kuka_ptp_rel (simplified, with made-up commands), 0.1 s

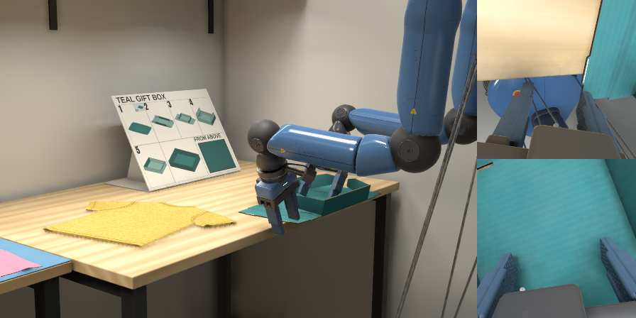R joints 3 -2 98 28 -89 -75, 454 -129 20, 14 46 -88, 96 -28 0, 94. L joints 4 -4 100 23 -100 -11, 401 152 14, -4 -39 -92, -17 -90 39, 50. Torso joints 699. Base. Camera -302 1498 414, 52 -84 -17, -85 -53 0

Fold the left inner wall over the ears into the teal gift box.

L: PTP_REL {A1 -0.06, A2 -0.11, A3 -1.34, A4 0.08, A5 1.41, A6 0.26}
